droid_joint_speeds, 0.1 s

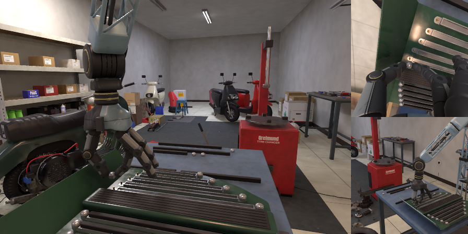R joints -27 91 -41 79 78 42 126, 767 5 907, 0 0 -100, -99 -12 0, 13, tips 0 -20 176, 30 110 168, 0 17 178, -30 110 167. Torso joints 917. Camera 524 501 1142, 14 -97 -18, -99 -13 -2

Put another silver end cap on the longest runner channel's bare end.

[0.05, 0.11, 0.04, -0.12, 0.01, -0.04, 0.02, 1.00, 0.000, 0.000, 0.000, 0.000, 0.000, 0.000, 0.000, 0.000, 0.000, 0.000, 0.000, 0.000, -0.001]
